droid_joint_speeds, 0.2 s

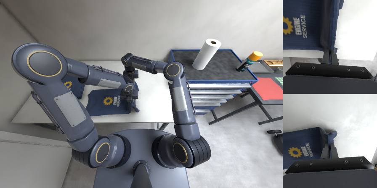R joints -13 74 40 55 -57 83 -126, 549 73 970, -4 -6 -100, 1 -100 6, 7. L joints -13 33 13 120 -40 39 57, 378 72 970, 7 -6 -100, 1 -100 6, 6. Torso joints 586. Base. Head 0 57. Camera 43 1 1586, 54 0 -84, 0 -100 0

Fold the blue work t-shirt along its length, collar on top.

[-0.18, 0.04, -0.02, -0.20, 0.01, 0.13, 0.01, 0.94, 0.17, -0.20, 0.07, 0.04, 0.12, 0.08, -0.24, 0.94, 0.000, 0.000, 0.000, 0.00, 0.00, 0.00]
